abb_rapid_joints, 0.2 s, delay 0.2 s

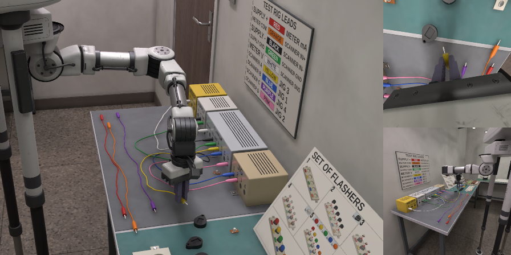R joints 15 87 99 101 -85 -81 -28, 444 -464 74, -1 -1 -100, -100 -2 1, 10. Torso joints 676. Base. Camera -253 -1430 946, 53 71 -47, 82 -58 5
MoveAbsJ [15.4,87.1,98.9,101.3,-85.4,-81.1,-28.3], vmax, fine, tool0;
g_MoveTo 9.8;
Set_torso [676.1];
Set_base [0.0,0.0,0.0];

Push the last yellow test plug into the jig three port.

MoveAbsJ [12.4,87.5,98.0,98.3,-86.4,-81.9,-39.2], vmax, fine, tool0;
g_MoveTo 0.0;
Set_torso [677.3];
Set_base [0.1,0.0,0.0];
